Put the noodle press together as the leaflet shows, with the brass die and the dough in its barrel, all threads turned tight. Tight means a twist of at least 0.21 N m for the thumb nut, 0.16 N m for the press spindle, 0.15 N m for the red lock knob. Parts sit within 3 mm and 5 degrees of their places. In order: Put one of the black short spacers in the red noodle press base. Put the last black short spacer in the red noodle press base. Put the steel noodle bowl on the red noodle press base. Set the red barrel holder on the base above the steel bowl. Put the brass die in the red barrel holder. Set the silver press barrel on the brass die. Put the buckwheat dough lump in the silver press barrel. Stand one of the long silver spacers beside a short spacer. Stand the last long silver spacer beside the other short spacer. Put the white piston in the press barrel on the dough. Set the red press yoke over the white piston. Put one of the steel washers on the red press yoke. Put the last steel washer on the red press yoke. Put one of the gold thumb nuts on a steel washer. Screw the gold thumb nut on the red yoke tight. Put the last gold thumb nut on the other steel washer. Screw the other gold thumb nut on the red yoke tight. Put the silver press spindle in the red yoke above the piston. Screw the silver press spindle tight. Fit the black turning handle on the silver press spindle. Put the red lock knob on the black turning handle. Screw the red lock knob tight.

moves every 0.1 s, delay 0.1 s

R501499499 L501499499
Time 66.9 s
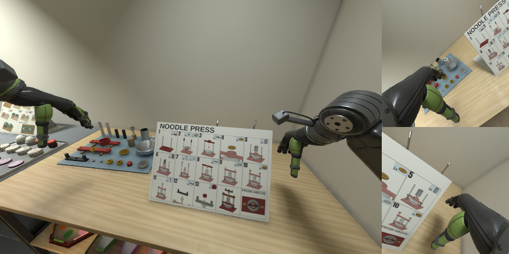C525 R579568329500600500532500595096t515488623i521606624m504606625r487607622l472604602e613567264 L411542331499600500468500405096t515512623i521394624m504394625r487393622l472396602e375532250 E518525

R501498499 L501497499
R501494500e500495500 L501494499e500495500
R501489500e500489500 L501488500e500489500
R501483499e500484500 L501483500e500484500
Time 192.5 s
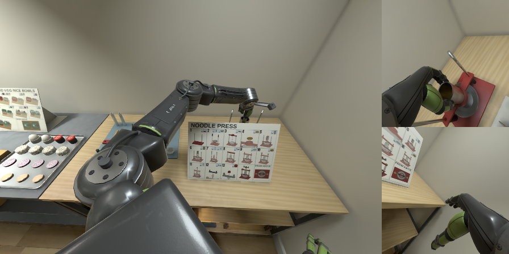C543 R588644253545582535564443551096t515488623i521606624m504606625r487607622l472604602e590606160 L580618395500600500450500413044t515484624i524425625m506425625r490457556l478458551e497554348 E551543

Lt500501500i500499500m500499500
Lt500502500i500497500m500497500
Lt500504500i499495500m500495500
Lt500508500i499490500m500490500r500502503l500501503
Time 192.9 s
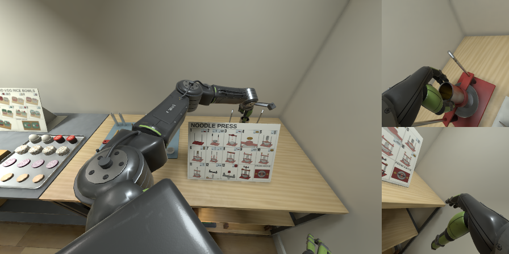C543 R588644253545582535564443551096t515488623i521606624m504606625r487607622l472604602e590606160 L580618395500600500450500413051t515487625i524421625m506422625r490457556l478458551e497554348 E551543

Lt500506500i500493500m500493500r500503504
Lt500503500r500502506l501502506
L499498498l500501503
L499489498t501499500
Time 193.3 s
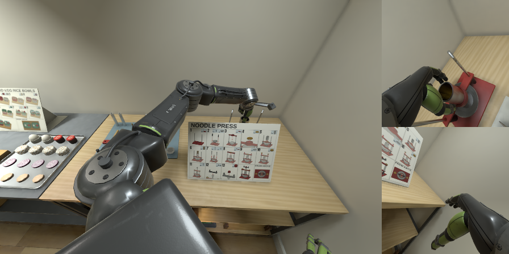C543 R588644253545582535564443551096t515488623i521606624m504606625r487607622l472604602e590606160 L580618395500600500450500413063t514493625i524414625m506415625r490460562l478460556e497554348 E551543

L498477499t501497500i500503500m501504500r500500504l500501504
L488468500500499500500t500496500i500505500m501505500
L474467501500498500500l501500503
L461472503500496500500t500501500i500500499m500501500
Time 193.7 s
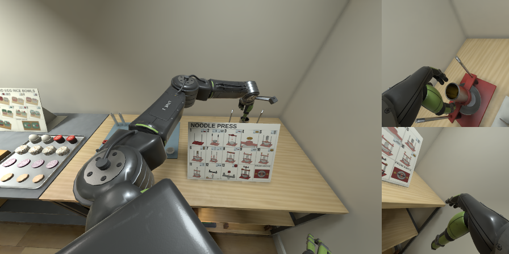C543 R588644253545582535564443551096t515488623i521606624m504606625r487607622l472604602e590606160 L575607395500600501452500412055t515489625i524419625m507419625r490460566l478461560e490548350 E551543

L454480503500495500500t500495500i500503500m500503500r500500499l501500499
L450485503499495500500t500499500i500501500m500501500r500500501l501500500e455491505
L449488502499495501500t500493499i500504500m500504499r500500499l500500499e455493502
L448492502500495501500t500500499i500499500m500499500r500500501l500500501e456498500
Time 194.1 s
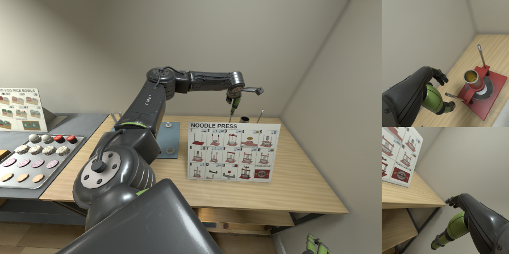C543 R588644253545582535564443551096t515488623i521606624m504606625r487607622l472604602e590606160 L554600397500600500459500409050t515486625i524421625m507421625r490460566l479461559e471545352 E551543

L448497502500495501500t500501500i500499500e454503497
L448502503499495500500e457504495
L449506503499495500500
L449509502500495500500l500500499
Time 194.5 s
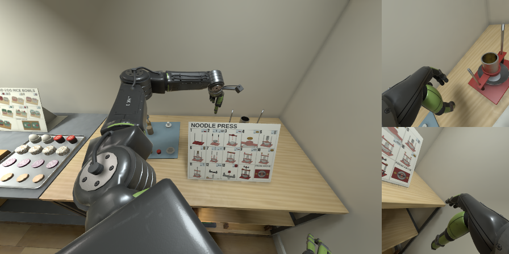C543 R588644253545582535564443551096t515488623i521606624m504606625r487607622l472604602e590606160 L532601399500600500466500406052t515487624i524420625m507420625r490460567l479461560e451546350 E551543

L450511502500495500500
L451513502500495501500
L451515502500495501500
L451516501499495500500
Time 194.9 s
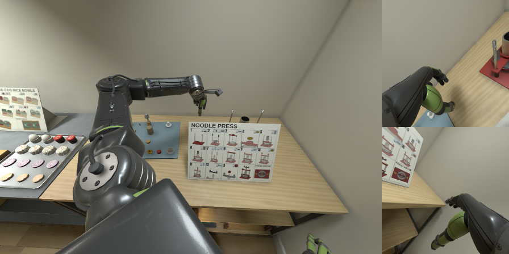C543 R588644253545582535564443551096t515488623i521606624m504606625r487607622l472604602e590606160 L510607400500600500473500404052t515487625i524420625m507420625r490460567l479461559e434551345 E551543

L450515502499495500500
L450515502500495500500
L451515502500495500500
L451515502500496500500
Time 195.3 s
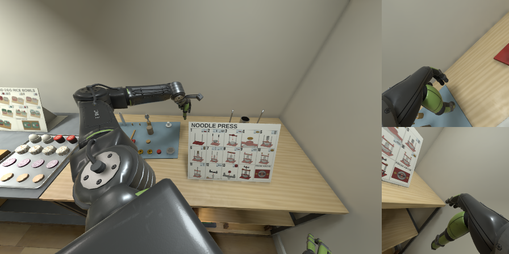C543 R588644253545582535564443551096t515488623i521606624m504606625r487607622l472604602e591606160 L486615402500600499481499402052t515487625i524420625m507420625r490460567l479461559e420555336 E551543

L451515502500495500500
L451515502500495501500e479509478
L451515502500495500500
L452515502500495500500
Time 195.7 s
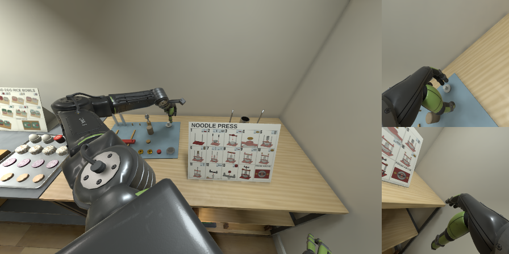C543 R588644253545582535564443551096t515488623i521606624m504606625r487607622l472604602e591606160 L467622403500600499488499401052t515487625i524420625m507420625r490460567l479461559e411558326 E551543

L450516502500495500500
L451515503501495500500
L452515503501495500500
L454515502500495501500e492502488
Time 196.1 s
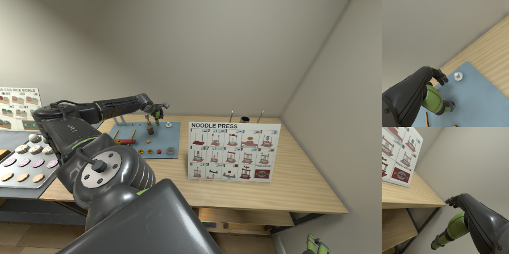C543 R588644253546582535564443551096t515488623i521606624m504606625r487607622l472604602e591606160 L446629405501600499495499400052t515487625i524420625m507420625r490460567l479461559e405559319 E551543

L457514502500495501500e494504490
L469513501
L483514500500498500500
L493510500
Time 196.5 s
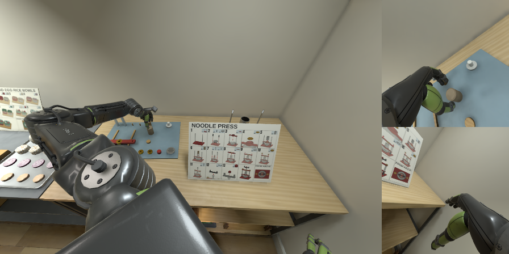C543 R588644253546582535564443551096t515488623i521606624m504606625r487607622l472604602e591606160 L432637405500600499500499400052t515487625i524420625m507420625r490460567l479461559e403560316 E551543

hold
hold
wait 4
L502499500
hold
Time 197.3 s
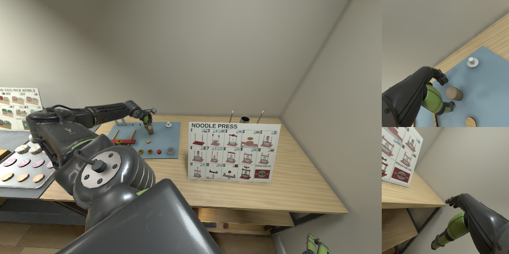C543 R588644253546582535564443551096t515488623i521606624m504606625r487607622l472604602e591606160 L431638406500600499500499400052t515487625i524420625m507420625r490460567l479461559e404560317 E551543

hold
hold
L501507499501500500500
L500514499
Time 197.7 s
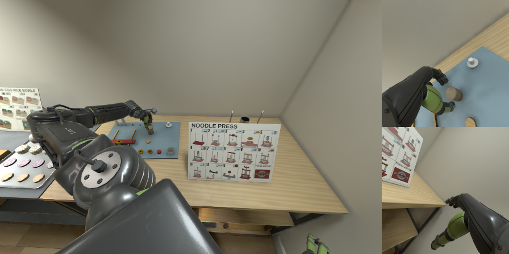C543 R588644253546582535564443551096t515488623i521606624m504606625r487607622l472604602e591606160 L432640406500600500500500400052t515487625i524420625m507420625r490460567l479461559e404560317 E551543

L500515500
L500512500
L501506499
L501501499
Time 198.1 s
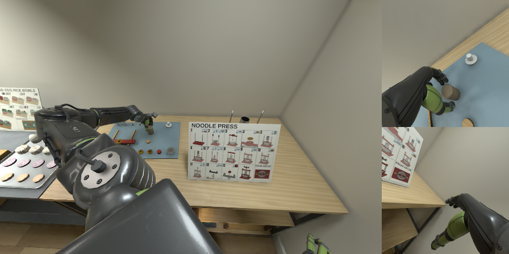C543 R588644253546582535564443551096t515488623i521606624m504606625r487607622l472604602e591606160 L431645406500600500500500400052t515487625i524420625m507420625r490460567l479461559e405561319 E551543

hold
Lt500494500i500506500m500506500
Lt500488500i500512500m500512500
Lt500488500i500512500m500512500
Lt500489500i500510500m500506500
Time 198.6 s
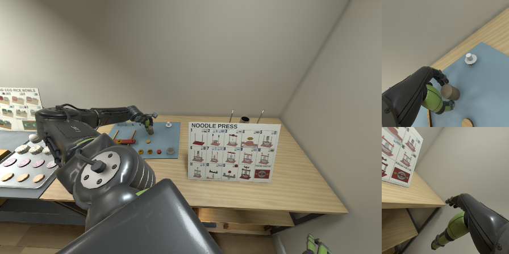C543 R588644253546582535564443551096t515488623i521606624m504606625r487607622l472604602e591606160 L431645406500600500500500400036t515479625i524428625m507428626r490460567l479461559e405561319 E551543

Lt500498499i500499500m500500499r500500499
Lt501496498m500501498r500500497l500499498
Lt501498499m500500499l501500497
Lt500495499i499505499m499506499r500500497l501500497
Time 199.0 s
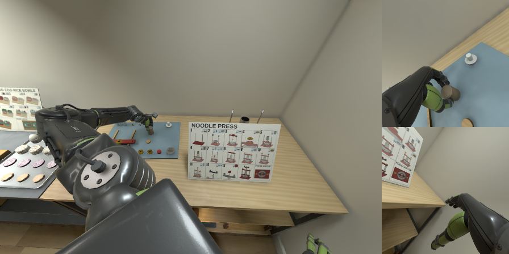C543 R588644253546582535564443551096t515488623i521606624m504606625r487607622l472604602e591606160 L431645406500600500500500400034t515478624i524429626m507429625r490460565l479461558e405561319 E551543

Lr500500497l500499498
hold
Lt500494500i500502500m500503500r500499498
L501496500l500500499
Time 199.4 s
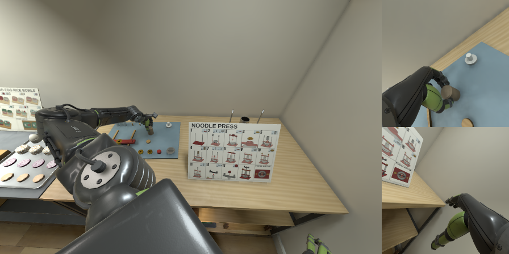C543 R588644253546582535564443551096t515488623i521606624m504606625r487607622l472604602e591606160 L431645406500600500500500400031t515478624i523431625m506431625r490460562l478460555e405561319 E551543

L503487499t500494499
L508477498500501501500e495502492
L522474495500502500500e496501494
L537476492500504500500t499495499i500503499m500504498e500500500
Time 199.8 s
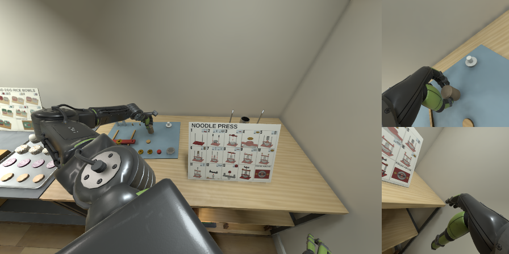C543 R588644253546582535564443551096t515488623i521606624m504606625r487607622l472604602e591606160 L434639405500600500500500400031t515477624i524431626m506431626r490459561l478460555e404561317 E551543

L546480490500504501500t499494499r500499499
L550481491500504500500
L549483491500505500500l501500499
L548482491500505500500
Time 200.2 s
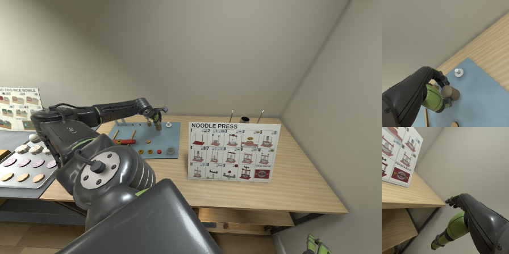C543 R588644253546582535564443551096t515488623i521606624m504606625r487607622l472604602e591606160 L453630402499600500493500400030t514476624i524432625m506431625r490458560l478460554e406560321 E551543

L548482490499504500500
L549482490499504500500
L549482491500505500500
L548482491500505500500
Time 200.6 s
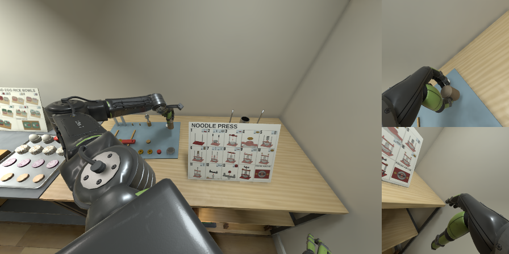C543 R588644253546582535564443551096t515488623i521606624m504606625r487607622l472604602e591606160 L477622397499600500486500401029t514476624i524432625m506432625r490458560l479460554e413557329 E551543

L548482490500505500500
L549482490500504500500
L549482490500504500500
L548481490500505500500
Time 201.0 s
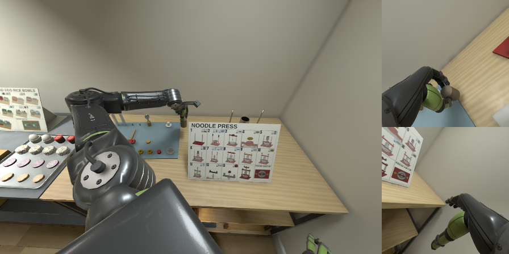C543 R588644253546582535564443551096t515488623i521606624m504606625r487607622l472604602e591606160 L498614393499600500479500402029t514476624i524432625m506432625r490458560l479460554e424554338 E551543

L548481490500505499500
L548482490500504499500
L548482490500504500500e536487517
L548482490500504500500e539485516
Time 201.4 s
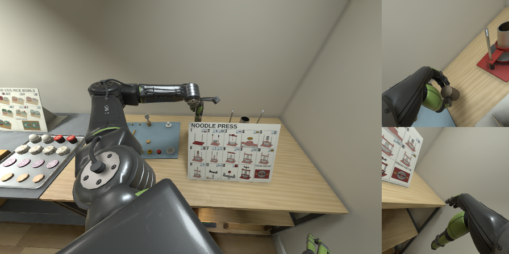C543 R588644253545582535564443551096t515488623i521606624m504606625r487607622l472604602e590606160 L516608390500600500474500404029t514476624i524432625m506432625r490458560l479460554e438550347 E551543

L548482490500505500500e539486513
L548485490500505500500e541488511
L549486490501504500500e543489509
L549488489501504500500e545491507
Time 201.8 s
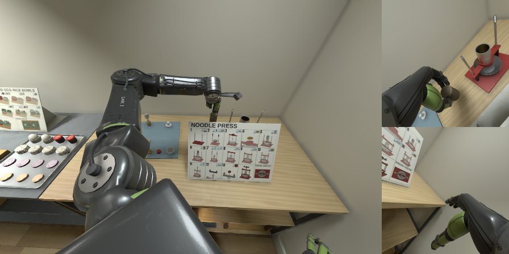C543 R588644253545582535564443551096t515488623i521606624m504606625r487607622l472604602e590605160 L537601386499600500467500406029t514476624i524432625m506432625r490458560l479460554e456544351 E551543

L549491489500505500500e546493504
L550493489500505499500e546493501
L550495490500504499500
L550496492500504500500
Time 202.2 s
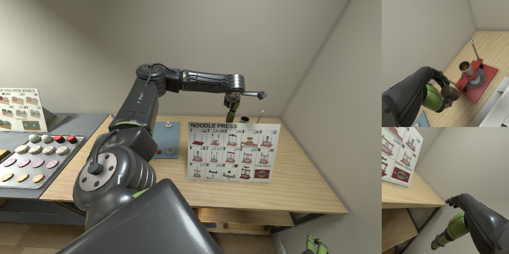C543 R588644253545582535564443551096t515488623i521606624m504606625r487607622l472604602e590606160 L559598382499600500461500408029t514476624i524432625m506432625r490458560l479460554e476542352 E551543

L549498500501505500500
L544498510501506499500t501494499r500500499
L528498526501506499500
L510499536501504499500
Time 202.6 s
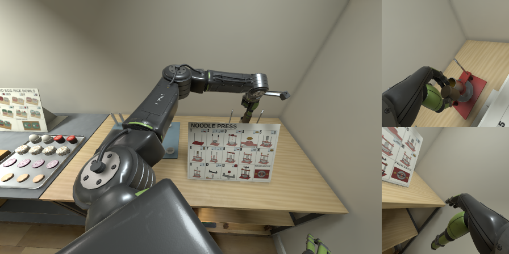C543 R588645253545582535564443551096t515488623i521606624m504606625r487607622l472604602e590606161 L579598384499600500453499412029t515476624i524432625m506432625r490458559l479460554e493544349 E551543

L500504531501502499500
L498508518501502499500
L498506507
hold
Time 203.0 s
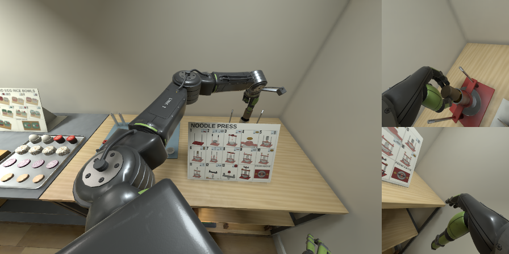C543 R588644253545582535564443551096t515488623i521606624m504606625r487607622l472604602e590606160 L581601395499600500450500413029t515476624i524432625m506432625r490458559l479460554e496547348 E551543

hold
hold
hold
hold
L497498499
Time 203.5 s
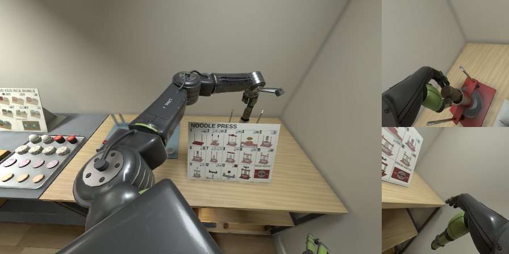C543 R588645253545582535564443551096t515488623i521606624m504606625r487607622l472604602e590606160 L581601395499600501450500413029t515476624i524432625m506432625r490458559l479460554e496547348 E551543

L497498499
hold
hold
hold
L500501498e504498499
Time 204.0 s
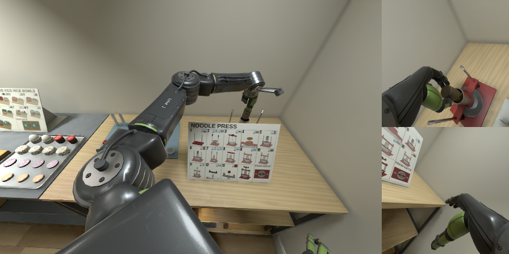C543 R588645253545582535564443551096t515488623i521606624m504606625r487607622l472604602e590606160 L580601395499600501450500413029t515476624i524432625m506432625r490458559l479460554e495547348 E551543

L501503497
L501503497
L500503498
L499504499
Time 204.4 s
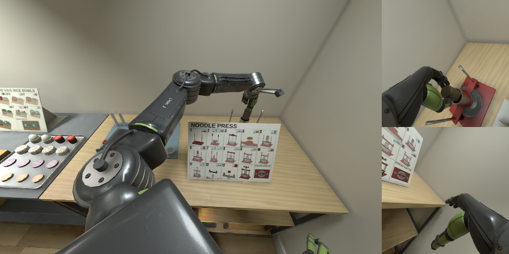C543 R588644253545582535564443551096t515488623i521606624m504606625r487607622l472604602e590606160 L581602395499600501450500413029t515476624i524432625m506432625r490458559l479460554e496547348 E551543

L498504499
L498504499
L498504499
L499504499
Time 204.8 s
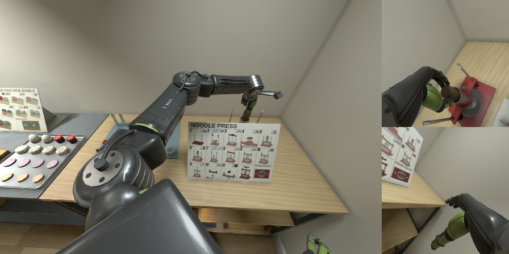C543 R588644253545582535564443551096t515488623i521606624m504606625r487607622l472604602e590606160 L580605395499600501450500413029t515476624i524432625m506432625r490458559l479460554e496548348 E551543

L499504499
L499503499
L498503499
L498504499
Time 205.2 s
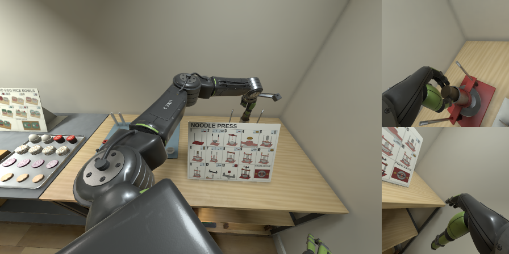C543 R588644253545582535564443551096t515488623i521606624m504606625r487607622l472604602e590606160 L580607395499600501450500413029t515476624i524432625m506432625r490458559l479460554e496549348 E551543

L499504499
L500504499
L500504499
L499504499
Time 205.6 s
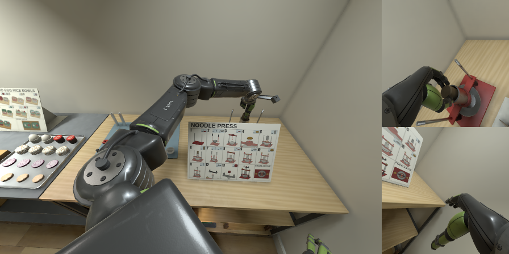C543 R588644253545582535564443551096t515488623i521606624m504606625r487607622l472604602e590606160 L580609395499600501450500413029t515476624i524432625m506432625r490458559l479460554e496550348 E551543

L499503499
L499504499
L499504499
hold
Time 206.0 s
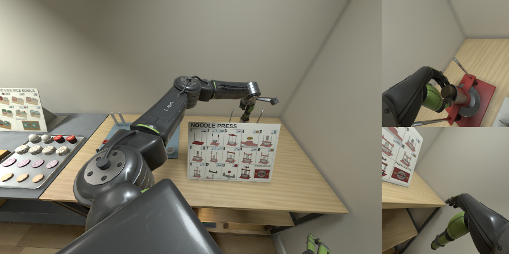C543 R588644253545582535564443551096t515488623i521606624m504606625r487607622l472604602e590606160 L580612395499600501450500413029t515476624i524432625m506432625r490458559l479460554e496551348 E551543

L500499499
hold
hold
hold
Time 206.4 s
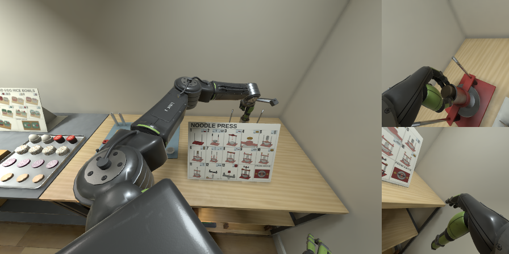C543 R588644253545582535564443551096t515488623i521606624m504606625r487607622l472604602e590606160 L580612395499600501450500413029t515476624i524432625m506432625r490458559l479460554e496551348 E551543

Lt500496499m500503500
Lt500497499i499501500m500502500r499500501l500500501
L499499499t500498500i500501500r500500501
Lt500499500i500501500m500501499
Lt500501500i500499500m500499499r500500499l500500499
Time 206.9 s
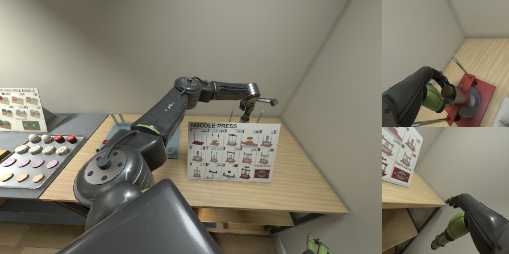C543 R588644253545582535564443551096t515488623i521606624m504606625r487607622l472604602e590606160 L580612395499600501450500413030t515477624i524432625m506432626r490458560l479460554e496552348 E551543

Lt500502500i500497500m500497500r500500499
Lt500504500i500494500m500495500
Lt500508500i500491500m500490500r500500502l500500502
Lm500492500l500500503
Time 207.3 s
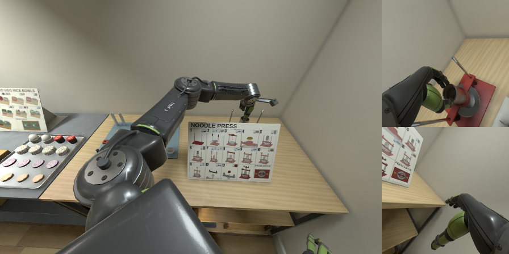C543 R588644253545582535564443551096t515488623i521606624m504606625r487607622l472604602e590606160 L580612395499600501450501413038t515480624i524427625m506427625r490458559l478460553e496552348 E551543

Ll500500503
Li500498500r500500502l500500503
hold
Lr500500502
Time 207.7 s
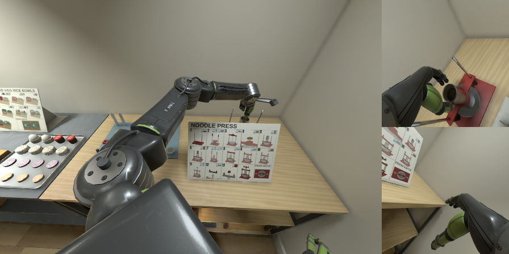C543 R588644253545582535564443551096t515488623i521606624m504606625r487607622l472604602e590606160 L580612395499600501450500413050t514486624i524421625m506421625r490458564l478460558e496552348 E551543

Lr500500502l501500501
hold
Lr500500502
Lr500501501l500501501
Lt501506500i500494500m500494500
Lr500501501
Lt500504500
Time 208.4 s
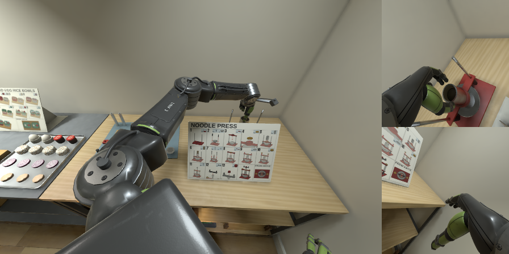C543 R588644253545582535564443551096t515488623i521606624m504606625r487607622l472604602e590606160 L580612395499600501450500413059t515490624i524416625m506416625r490459565l479461560e496552348 E551543

hold
L499500499
L498506498
L498513498
L498514499
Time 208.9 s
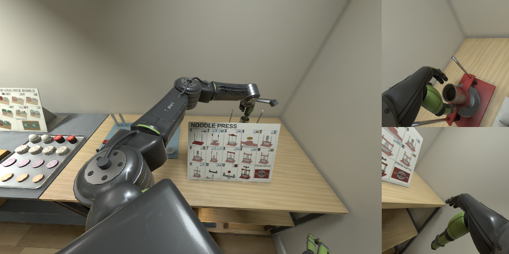C543 R588644253545582535564443551096t515488623i521606624m504606625r487607622l472604602e590606160 L580616395499600501450500413061t515491624i524415625m506415625r490460566l479461560e496553348 E551543

L498511499
L499506499
L499501499
L499498499500500500500
